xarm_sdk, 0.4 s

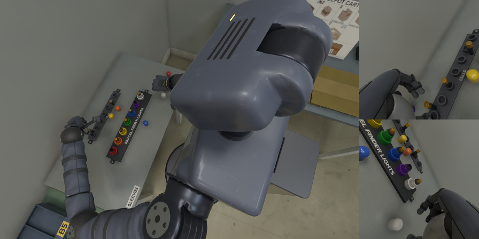R 377 -226 945, 11 -34 -93, 95 31 0, 26, tips 16 18 124, 15 75 125, 6 44 74, -10 41 65, -22 39 60. L 608 117 936, 0 0 -100, -90 43 0, 35, tips 15 -21 124, 24 -72 125, 7 -72 126, -10 -40 66, -21 -39 60. Base. Camera 96 153 1777, 14 -31 -94, -90 -44 0
right.set_servo_cartesian([376.6, -225.8, 945.0, 179.8, 20.9, 108.0])
right.set_gripper_position(231)
right.move_thumb(15.5, 18.2, 124.4)
right.move_index(15.3, 74.9, 125.3)
right.move_middle(6.5, 43.7, 74.1)
right.move_ring(-9.8, 40.5, 65.5)
right.move_little(-21.5, 39.3, 59.9)
left.set_servo_cartesian([608.1, 117.2, 936.4, -179.9, 0.1, -115.2])
left.set_gripper_position(314)
left.move_thumb(14.9, -21.5, 123.9)
left.move_index(24.0, -71.7, 125.2)
left.move_middle(6.6, -72.2, 125.5)
left.move_ring(-9.7, -40.4, 65.9)
left.move_little(-21.1, -38.9, 59.5)
base.move(0.0, 0.0, 0.0)

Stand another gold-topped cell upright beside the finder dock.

right.set_servo_cartesian([376.2, -228.8, 964.3, 179.9, 4.7, 109.5])
right.set_gripper_position(230)
right.move_thumb(15.6, 18.5, 124.4)
right.move_index(15.4, 74.2, 125.3)
right.move_middle(6.6, 43.8, 73.5)
right.move_ring(-9.9, 40.4, 65.5)
right.move_little(-21.1, 39.4, 59.3)
left.set_servo_cartesian([608.1, 117.1, 936.6, -179.9, 0.1, -115.2])
left.set_gripper_position(312)
left.move_thumb(15.0, -21.2, 123.9)
left.move_index(23.9, -71.7, 125.2)
left.move_ring(-9.8, -40.4, 65.5)
left.move_little(-20.9, -38.9, 59.5)
